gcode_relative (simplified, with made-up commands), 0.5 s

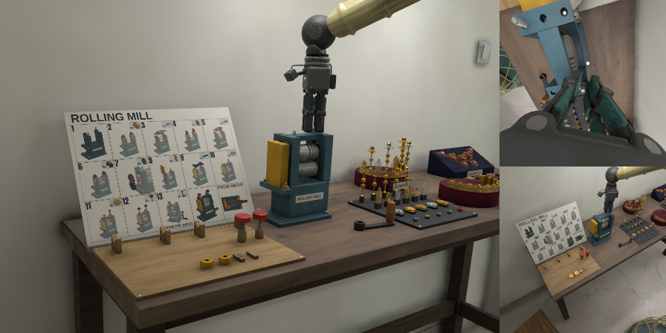R 729 -542 224, 0 1 -100, 45 -89 -1, 15. Base. Camera 369 740 400, 37 -90 -22, -92 -39 4

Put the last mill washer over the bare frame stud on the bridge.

G91 G1 X0.0 Y0.4 Z11.0 A0.0 B0.0 C0.0 S17.0
